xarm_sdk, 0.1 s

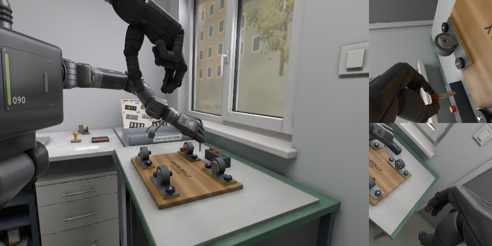R 416 -158 346, 0 0 -100, 82 58 0, 37, tips 15 21 124, 24 72 125, 6 73 125, -10 40 66, -22 39 59. L 538 288 141, 54 57 -62, -74 68 -1, 4, tips 15 -33 124, 16 -60 125, 7 -45 62, -10 -43 56, -22 -42 51. Base. Camera 467 -503 335, 1 99 -15, 100 0 2
right.set_servo_cartesian([415.6, -157.5, 346.4, -179.9, 0.1, 125.4])
right.set_gripper_position(326)
right.move_thumb(14.8, 20.9, 124.4)
right.move_index(23.5, 72.4, 125.5)
right.move_middle(6.0, 72.9, 124.9)
right.move_ring(-9.6, 40.2, 65.7)
right.move_little(-21.6, 39.3, 59.0)
left.set_servo_cartesian([538.3, 288.3, 141.3, -179.3, 51.7, -132.1])
left.set_gripper_position(36)
left.move_thumb(14.9, -33.4, 123.7)
left.move_index(15.6, -60.1, 125.2)
left.move_middle(6.7, -44.7, 62.4)
left.move_ring(-10.0, -42.6, 56.0)
left.move_little(-21.8, -41.7, 51.2)
base.move(0.0, 0.0, 0.0)

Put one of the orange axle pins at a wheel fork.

right.set_servo_cartesian([415.6, -158.0, 347.1, -180.0, 0.1, 125.4])
right.set_gripper_position(325)
right.move_thumb(14.4, 20.9, 124.2)
right.move_index(23.7, 72.0, 125.7)
right.move_middle(6.1, 72.2, 125.0)
right.move_little(-21.3, 39.3, 58.7)
left.set_servo_cartesian([496.4, 258.9, 143.2, -179.9, 49.6, -136.8])
left.set_gripper_position(0)
left.move_thumb(17.0, -53.4, 116.3)
left.move_index(19.6, -39.6, 116.7)
left.move_middle(6.6, -44.7, 62.3)
left.move_ring(-10.1, -42.8, 55.6)
left.move_little(-21.2, -40.9, 51.9)
